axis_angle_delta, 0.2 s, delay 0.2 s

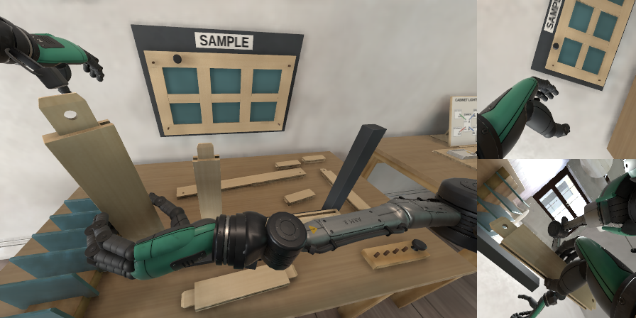R 348 110 1064, 73 67 14, -66 74 -13, 47, tips 17 15 124, 21 78 126, 4 77 125, -12 76 122, -27 72 109. L 673 296 1194, 62 31 -72, -75 51 -42, 66, tips 15 -6 124, 21 -88 126, 4 -87 126, -12 -88 122, -28 -89 109. Base. Head -10 24. Camera 168 -16 1273, 82 -16 -55, -17 -98 3

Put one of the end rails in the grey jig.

right position: 2.9 4.5 -2.1; rotation: 0.10 0.26 -0.96 24.0; gripper: 3.3; thumb: 0.1 3.9 -1.2; index: 0.0 -2.5 -0.6; middle: 0.0 -1.1 -0.3; ring: 0.0 -0.6 -0.1; little: 0.0 0.0 0.0
left position: 0.0 0.0 0.0; rotation: -0.47 -0.45 -0.76 0.1; thumb: 0.0 0.0 0.0; index: 0.0 0.0 0.0; middle: 0.0 0.0 0.0; ring: 0.0 -0.1 0.0; little: 0.0 0.0 0.0
base: 0.0 0.0 0.0
